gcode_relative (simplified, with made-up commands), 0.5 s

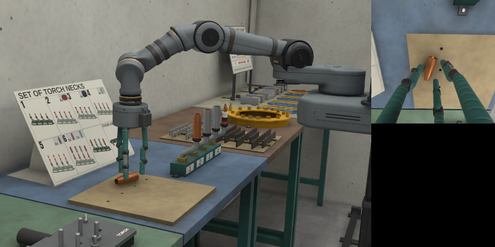R 581 380 39, 0 -1 -100, -72 -69 0, 57. Base. Camera -129 1563 475, 40 -89 -21, -91 -42 3

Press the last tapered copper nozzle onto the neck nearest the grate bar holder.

G91 G1 X0.3 Y0.0 Z-19.7
